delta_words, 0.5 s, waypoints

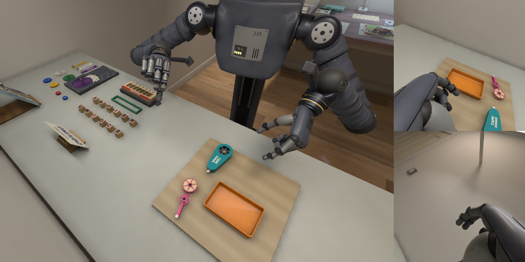R -110 306 425, -9 48 -87, 25 -84 -49, 66, tips 15 6 124, 23 87 125, 6 88 125, -10 40 66, -22 39 59. L 172 405 322, -75 66 7, 2 -8 100, 47, tips 15 -4 124, 15 -89 126, 6 -44 74, -10 -40 66, -22 -39 59. Base. Camera 535, -2 74 67, 100 3 0

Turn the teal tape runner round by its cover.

R right 27 down 21 near 30 tipaway 36 ccw 5 tipleft 1 open 1t500500500i500500500m500499500r500500500l501500499 L left 23 down 17 tipnear 3 cw 5 tipright 1 open 1t500500500i500500500m500500500r501500500l500500500 B500500500
